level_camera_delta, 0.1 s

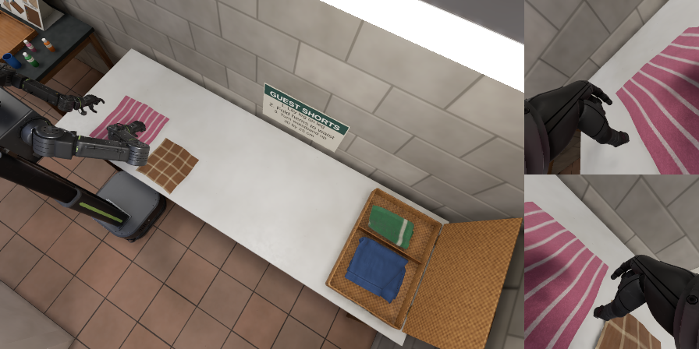R -653 1462 789, 5 100 8, 51 -9 85, 38, tips 13 4 105, 13 74 105, 5 37 62, -8 34 55, -18 33 50. L -911 1460 943, 5 100 8, -51 9 -85, 38, tips 12 -5 105, 12 -74 105, 5 -36 62, -8 -34 55, -18 -33 50. Base. Camera 1583, 3 94 34, 100 -3 0

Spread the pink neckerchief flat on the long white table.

R511536506496498503499t500501500i500500500m500500500l499500499 L508536504496498502499t500499500i500500500m500500499r500500499l500500500 B500500500
